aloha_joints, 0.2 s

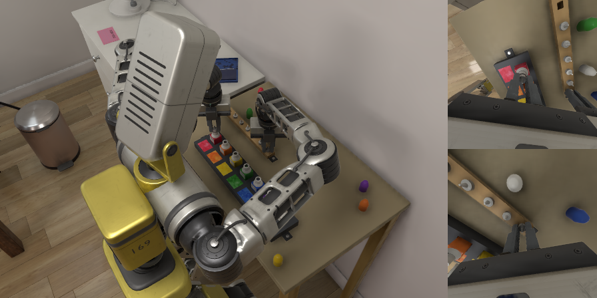R joints 96 -5 -105 75 -80 77 24, 422 93 29, 0 0 -100, 81 -59 0, 14. L joints 89 67 -83 135 94 -94 -56, 308 226 85, 1 0 -100, 82 -57 1, 13. Torso joints 356. Base. Camera -85 -517 962, 32 56 -76, 83 -55 -6
[1.557, 1.165, -1.456, 2.364, 1.635, -1.641, -0.976, 0.12, 1.683, -0.087, -1.829, 1.304, -1.389, 1.344, 0.417, 0.12, 0.356, 0.000, 0.000, 0.000]

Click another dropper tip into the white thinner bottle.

[1.528, 1.169, -1.478, 2.362, 1.598, -1.618, -0.983, 0.00, 1.680, -0.092, -1.829, 1.291, -1.388, 1.347, 0.410, 0.00, 0.355, 0.000, 0.000, 0.000]
